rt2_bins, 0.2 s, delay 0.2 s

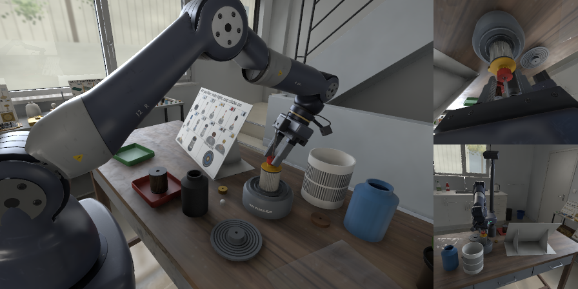R 582 -54 162, -42 21 -88, -47 -88 0, 44. Base. Camera 104 -372 438, 59 70 -40, 77 -64 3

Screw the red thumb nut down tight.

0 128 128 127 128 128 218 154 128 128 128
